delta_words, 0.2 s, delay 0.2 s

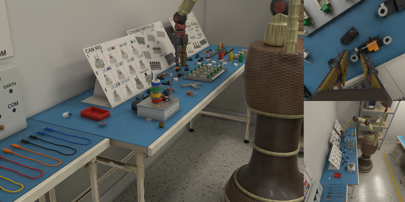R 166 578 2192, 1 100 -1, -83 0 -56, 31. Base. Camera 615, -1 35 93, 100 2 0

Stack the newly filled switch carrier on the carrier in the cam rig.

R down 11 near 1 tipaway 0 B500500500
